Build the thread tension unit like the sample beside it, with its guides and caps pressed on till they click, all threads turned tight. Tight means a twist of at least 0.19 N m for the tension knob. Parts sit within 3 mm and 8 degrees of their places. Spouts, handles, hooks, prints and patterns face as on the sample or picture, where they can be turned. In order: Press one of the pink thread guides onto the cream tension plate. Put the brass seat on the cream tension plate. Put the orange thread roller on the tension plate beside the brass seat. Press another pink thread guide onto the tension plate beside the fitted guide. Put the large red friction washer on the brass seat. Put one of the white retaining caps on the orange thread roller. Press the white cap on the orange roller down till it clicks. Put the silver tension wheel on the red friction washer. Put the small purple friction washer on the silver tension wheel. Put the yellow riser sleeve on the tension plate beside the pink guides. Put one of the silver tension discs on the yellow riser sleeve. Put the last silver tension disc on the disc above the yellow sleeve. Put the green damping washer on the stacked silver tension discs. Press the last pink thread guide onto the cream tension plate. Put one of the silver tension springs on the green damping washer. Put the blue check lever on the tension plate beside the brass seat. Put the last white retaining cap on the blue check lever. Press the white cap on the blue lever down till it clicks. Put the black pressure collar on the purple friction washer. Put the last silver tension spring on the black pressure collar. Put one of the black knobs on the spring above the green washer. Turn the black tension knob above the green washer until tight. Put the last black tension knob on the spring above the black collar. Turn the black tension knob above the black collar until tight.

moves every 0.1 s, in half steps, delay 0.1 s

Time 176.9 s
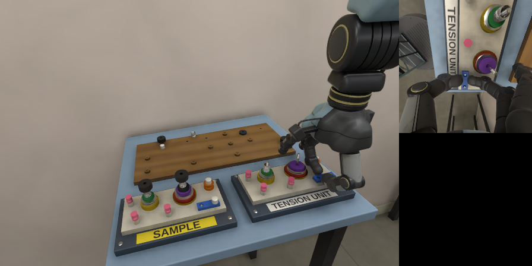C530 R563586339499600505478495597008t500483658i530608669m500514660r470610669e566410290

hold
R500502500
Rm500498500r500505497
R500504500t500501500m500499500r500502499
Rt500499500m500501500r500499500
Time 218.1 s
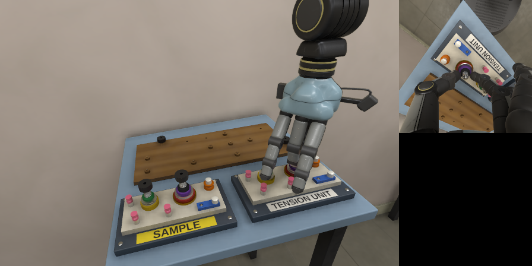C530 R552575347496600496440494421021t500477676i530611668m500521679r470612667e582410291

R466462519500498498500t500495500i500508494m500505500r500507494
R439472535500494498500t500494500i500505496m500506500
R413490548502490498500r500502498
R403506556502490500500
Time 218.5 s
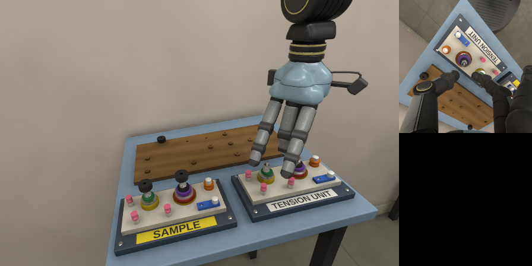C530 R545568350497600496441495419028t500473676i530624658m500525679r470623658e580409289

R399512557502488500500i500502498
R399512557502488500500
R397512555502488500500
R397512555502488500500
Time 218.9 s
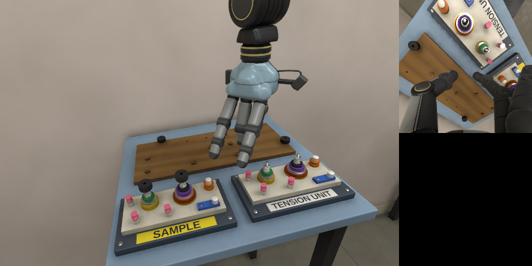C530 R525570362498600496448496415033t500471676i530622659m500527679r470624657e572415301

R399512557502490500500
R399512557504488500500
R399512555504488500500
R399512555504488500500
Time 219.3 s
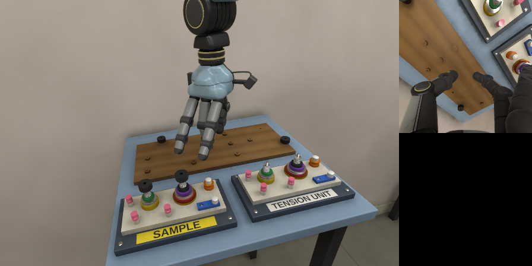C530 R504573374499600497455497411033t500471676i530622659m500527679r470624657e561424313

R401512557502490500500i500503497
R401514557502488500500
R401514555504488500500
R407514550504490500500
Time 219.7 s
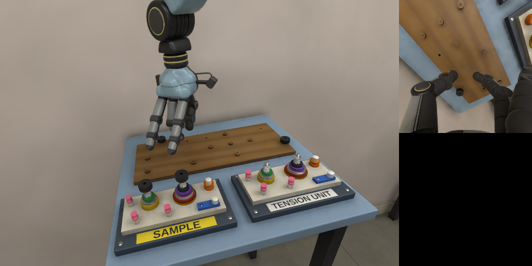C530 R483575386500600498463498407033t500471676i530622659m500527679r470624657e549436323

R422512543504492500500
R441514533502494502500
R462514521502496502500
R481510510
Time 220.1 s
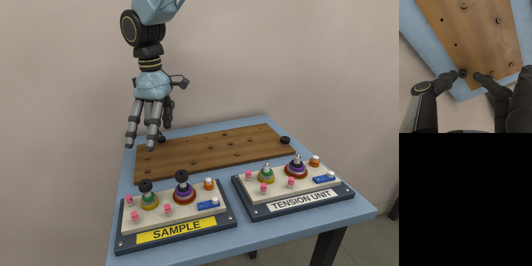C530 R466578395501600499469499405033t500471676i530622659m500527679r470624657e539448330

R491504505502498500500
hold
hold
hold
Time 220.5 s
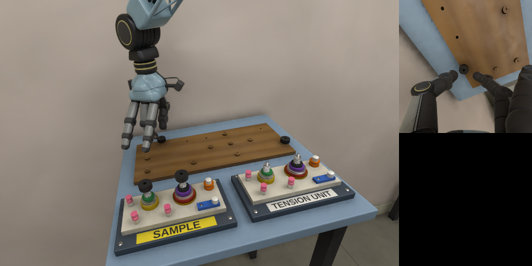C530 R463580396501600500470500405033t500471676i530622659m500527679r470624657e537450331

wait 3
R502514502
R504528504
R504536504
R502530502
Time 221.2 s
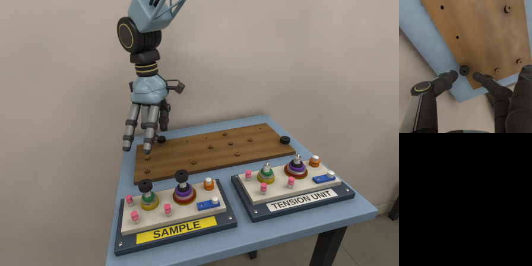C530 R463582397500600500470500405033t500471676i530622659m500527679r470624657e537451332

R500520500
R500514498
hold
hold
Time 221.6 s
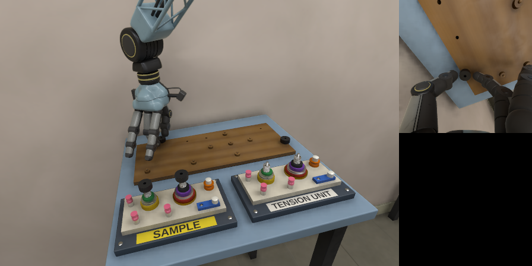C530 R464587397500600500470500405033t500471676i530622659m500527679r470624657e536454334

Rt500502500i500503497m500497500
Rt500506500m500494500
Rt500509500m500491500
Rt500511500i500503497m500488500
Rt500502499m500496498
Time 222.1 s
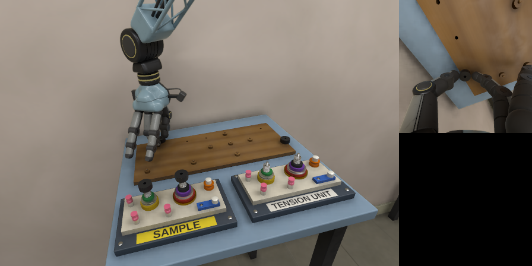C530 R464587397500600500470500405025t500475676i530622660m500523679r470624657e536454334

Rt500503498i500500499m500492496r500495504
Ri500497503r500493506
Rt500506498i500495504m500491497r500492506
R500500500i500496503m500492498r500492506
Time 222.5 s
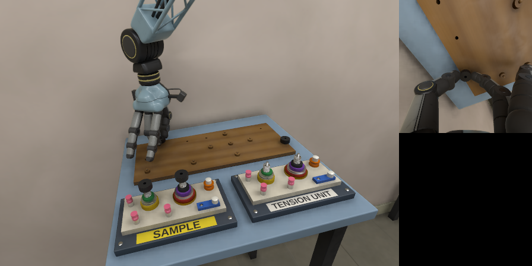C530 R464588397500600500470500405021t500477676i530618663m500521678r470621660e536454334

Ri500496503r500492506
Ri500496503r500492505
Ri500496503r500492505
R500496500r500492505
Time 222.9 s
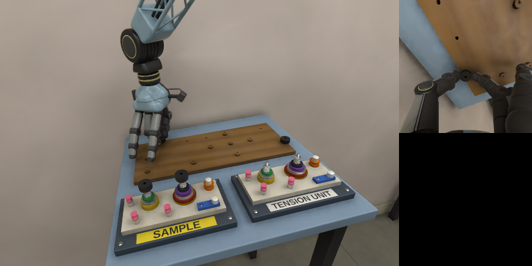C530 R464588397500600500470500405021t500477676i530613666m500521678r470611667e536454334

R500492498
R509484493500496500500
R520478484500490500500
R543474468500482500500
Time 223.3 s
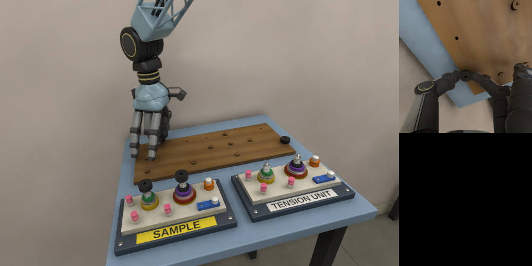C530 R464586396500600500471500404021t500478676i530611668m500521678r470603672e537452333

R563474451500472500500
R578474441500464500500
R582474437500462500500
R584474433498462500500
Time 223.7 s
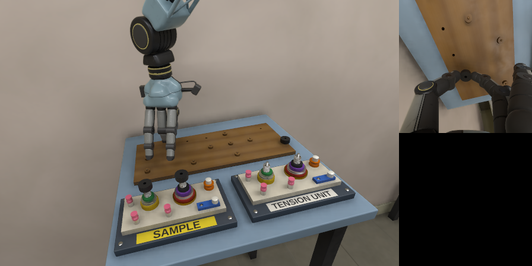C530 R476581387500600501489501401021t500478676i530611668m500521678r470603672e547441328

R586476433498460500500
R586476433498460500500
R586476433498462498500
R586476433498462498500
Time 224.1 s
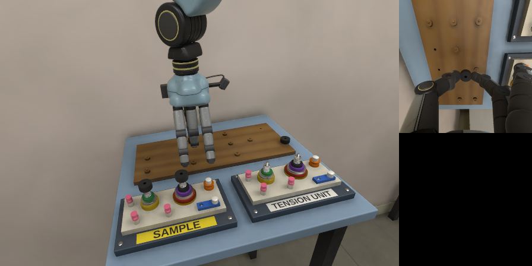C530 R494576374499600501518501402021t500478676i530611668m500521678r470603672e561429319

R586476433498460500500
R586476433498460500500
R586476435498462498500
R584478435498462498500e546458430
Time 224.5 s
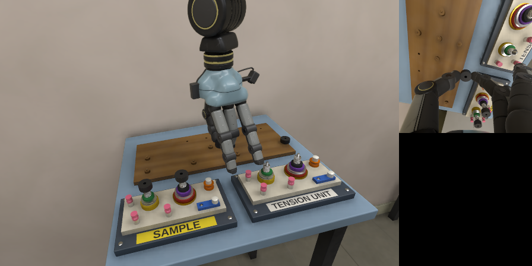C530 R512571360499600501545501411021t500478676i530611668m500521678r470603672e575419308

R582482437498464498500e542462431
R565490450498472500500
R545498466498480500500e538488475
R534502477498484500500e545500494
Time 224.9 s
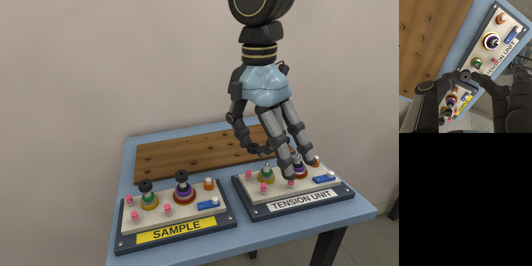C530 R528567347500600501566501425021t500478676i530611668m500521678r470603672e584411294

R528508480498488498500e541506508
R519516486e529508517
R507514493498496500500
R502506498
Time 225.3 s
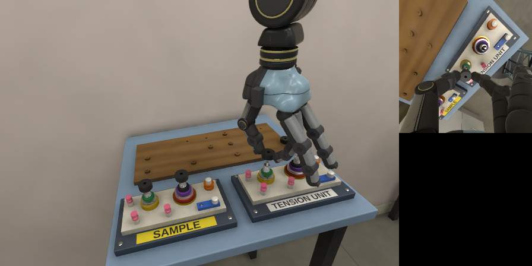C530 R534569343500600500572500431021t500478676i530611668m500521678r470603672e591411294

R500500500500500500500
R498500500
hold
hold
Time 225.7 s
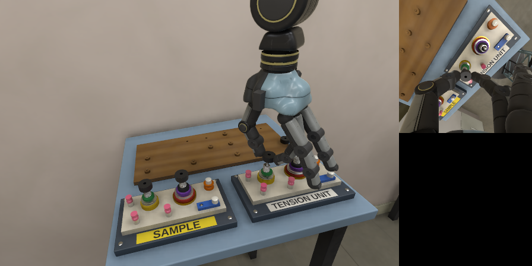C530 R534569343500600500573500431021t500478676i530611668m500521678r470603672e592412295

hold
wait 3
R500504502e507506509
R500506504e513510515
R500506504e513510515
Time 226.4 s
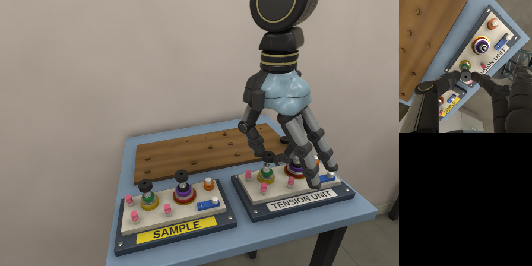C530 R534570343500600500572500431021t500478676i530611668m500521678r470603672e592412296

R500506500e511508513
R500506500e513508513
R500506500e513508513
R500506500e513510513
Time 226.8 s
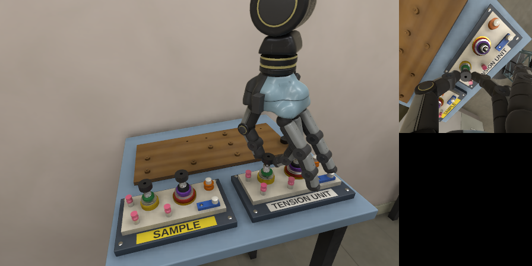C530 R534571343500600500573500431021t500478676i530611668m500521678r470603672e595414299

R500506498e513510513
R500498500e496498496
hold
hold
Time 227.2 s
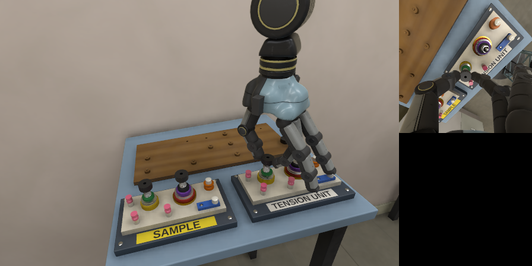C530 R534572343500600500573500431020t500477676i530611668m500521678r470603672e597415300

hold
hold
hold
R500500500500522500500e498498500
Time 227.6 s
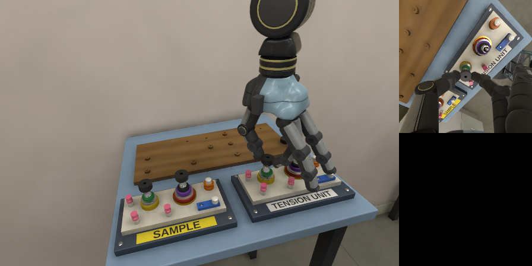C530 R534572343500600500573500431021t500477676i530611668m500521678r470603672e596415300

R500500500500548500500i500501499
R500498500500574500500m500493498r500501499
R500498500500592500500t500505499r500502499
R500498500500602500500i500499500
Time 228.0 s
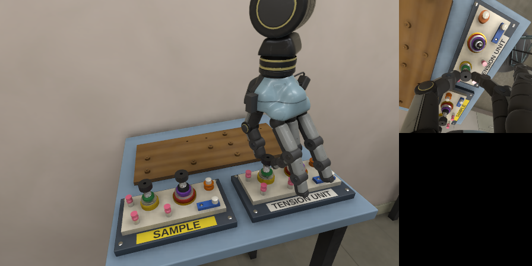C530 R534572343500600500548500413021t500477676i530611668m500521678r470603672e593413298

R500498500502602500500i500498501r500502499
R500498500502602500500i500498501r500502499
R500498500500602500500i500497502m500493498
R500500500500602502500
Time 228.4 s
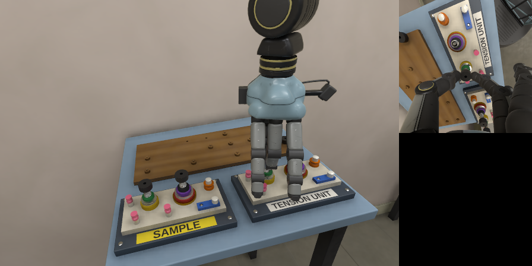C530 R534571343500600500477500403021t500477676i530610669m500521678r470606671e584410293

R500500500500600502500i500498501r500501499
R500498500500598500500
R498498500500598500500
R498498500500598500500
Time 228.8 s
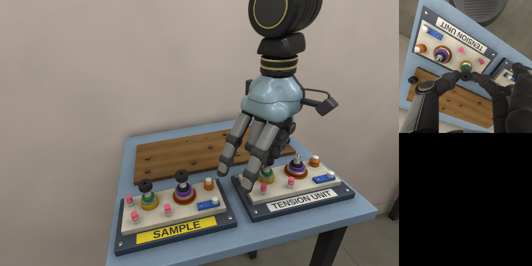C530 R534572343500600500418500443021t500477676i530607670m500522678r470607670e578409290

R498498500500598500500
R500500500500598500500
R500498500500598500500
R500498500500596502500
